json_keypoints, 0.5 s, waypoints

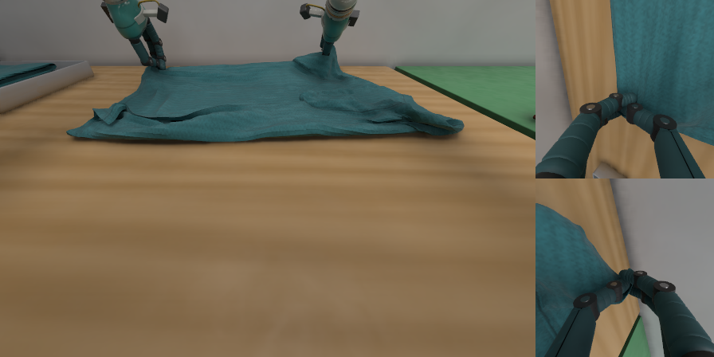R 848 -169 81, 82 -12 -55, 53 -18 83, 0, tips 0 -1 145, 12 2 146, -12 11 145. L 758 290 49, 48 1 -88, -88 0 -48, 0, tips 0 -1 143, 12 8 142, -12 -11 145. Base. Head 0 42. Camera 185 0 160, 74 0 -67, 0 -100 0
{"right": {"points": [749.6, -154.1, 146.9, 843.2, -167.2, 72.3, 853.8, -170.8, 88.9], "thumb": [0.0, -0.5, 144.6], "index": [11.5, 2.0, 146.2], "middle": [-11.5, 10.9, 145.3]}, "left": {"points": [699.9, 288.2, 154.4, 749.0, 289.9, 44.4, 766.5, 289.8, 54.1], "thumb": [0.0, -1.1, 142.8], "index": [11.5, 7.6, 142.2], "middle": [-11.5, -10.9, 144.8]}, "base": [0.0, 0.0, 0.000], "head": [0.002, 0.732]}

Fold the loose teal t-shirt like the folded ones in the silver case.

{"right": {"points": [739.6, -154.7, 170.3, 831.9, -167.2, 93.9, 842.8, -170.9, 110.3], "thumb": [0.0, 27.0, 125.0], "index": [11.5, -20.6, 132.8], "middle": [-11.5, -10.3, 135.2]}, "left": {"points": [697.3, 288.0, 157.6, 746.4, 289.8, 47.6, 763.9, 289.7, 57.3], "thumb": [0.0, -24.7, 125.4], "index": [11.5, 20.6, 133.8], "middle": [-11.5, 8.8, 135.4]}, "base": [0.3, 0.0, 0.000]}
